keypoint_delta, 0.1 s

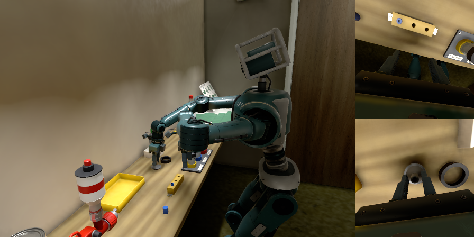R -149 567 1124, -13 99 4, 32 0 95, 30. L 23 473 930, 0 100 0, 32 0 95, 67. Base. Camera 606, -1 28 96, 100 5 0

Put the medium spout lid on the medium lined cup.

R500500500507500522493500478 L500500500 B500500500
